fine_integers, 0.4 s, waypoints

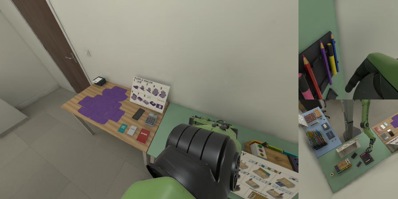R -3 -704 115, -78 -20 -59, 25 -97 -1, 12, tips 15 28 124, 15 66 126, 7 44 74, -10 40 66. Base. Head -49 46. Camera 103 -61 879, 46 -52 -72, -75 -66 0
-341,-70384,11521,26871,3524,-13617,1230,1510,2772,12426,1539,6639,12577,667,4365,7442,-996,4007,6615,0,0,0,-8510,7998

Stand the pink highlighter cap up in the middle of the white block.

-356,-70409,1945,26843,3531,-13621,1260,1503,2777,12428,1490,6619,12573,662,4368,7402,-993,4005,6562,0,0,0,-8506,8003
